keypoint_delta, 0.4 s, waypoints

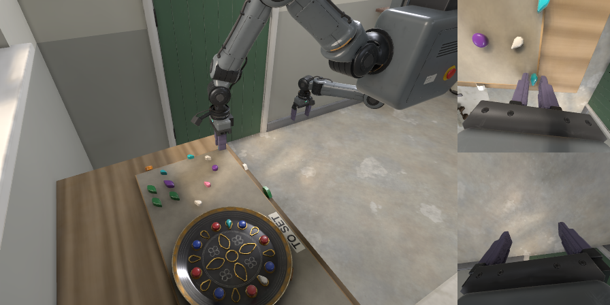R 420 833 1354, 0 100 0, -88 0 -47, 94. L -33 595 771, 0 100 0, -35 0 94, 23. Base. Camera 1410, 0 64 77, 100 1 0

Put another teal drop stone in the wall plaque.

R500500500 L501505500498500500498500500 B500500500
